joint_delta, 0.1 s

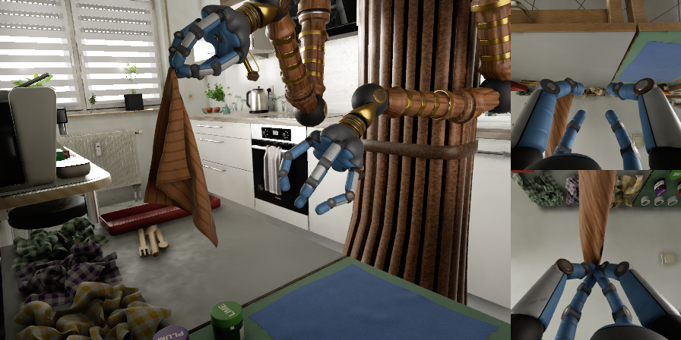R joints -32 7 2 129 -26 -80 -25, 694 -29 1159, 87 0 -50, 35 71 61, 7, tips 0 -14 177, 7 -2 174, 1 13 175, -10 1 175. L joints -7 -29 -13 126 -25 -49 -22, 516 127 885, 77 -1 -64, -45 71 -54, 65, tips 0 42 179, 42 0 179, 0 -42 179, -42 0 179. Torso joints 493. Base. Camera 1007 630 1100, -58 -79 -22, -80 60 -5

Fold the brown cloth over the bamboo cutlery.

R508494504509531507474493t500508496i492501495m499489493r511499493 L486498521502532513473501t500500500i500500500m500500500r500500500 B500500500
